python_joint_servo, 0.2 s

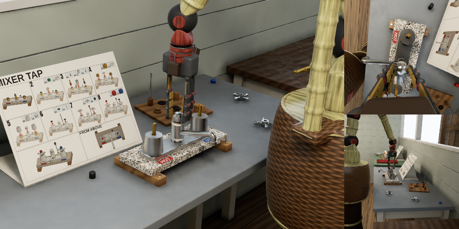R joints -38 7 39 107 0 28 -76, 382 278 149, 0 0 -100, 91 41 0, 42. Torso joints 294. Base. Camera -808 1242 810, 72 -57 -40, -60 -80 4
arm.servo_j([-0.670, 0.114, 0.680, 1.859, 0.000, 0.488, -1.321])
arm.gripper.move(0.042)
torso.move(0.294)
base.move(0.000, 0.000, 0.000)

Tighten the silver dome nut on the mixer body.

arm.servo_j([-0.673, 0.113, 0.680, 1.860, -0.004, 0.490, -1.811])
